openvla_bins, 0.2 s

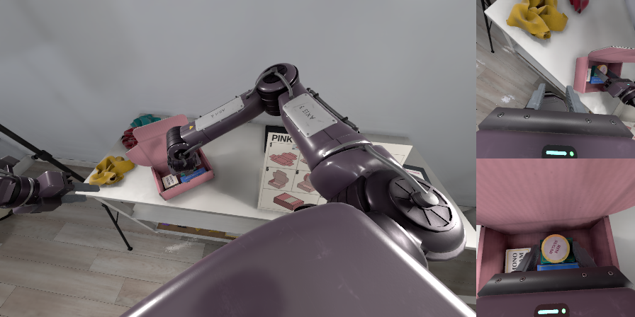R -227 34 689, -28 13 95, 86 -41 31, 66. L -454 105 478, 20 24 95, 81 -59 -2, 41. Base. Head -33 53. Camera 611, 0 -60 -80

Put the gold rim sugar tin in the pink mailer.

128 127 127 128 128 128 144 128 128 128 128 128 128 94 128 128 128 128 128
